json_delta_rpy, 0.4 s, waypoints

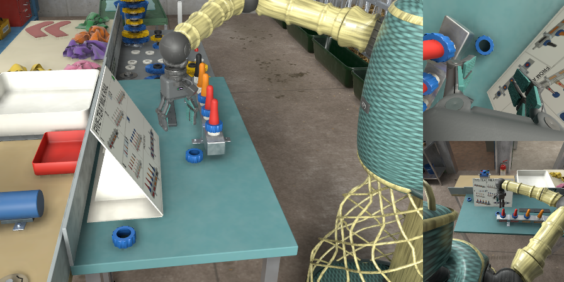R 725 -94 126, -1 0 -100, 89 46 -1, 78. Base. Camera 639 1053 717, -1 -87 -50, -100 1 2

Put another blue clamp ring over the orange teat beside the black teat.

{"arm": {"position": {"x": -22.8, "y": 8.5, "z": -24.2}, "rotation": {"roll": 0.5, "pitch": -0.2, "yaw": 36.7}}}
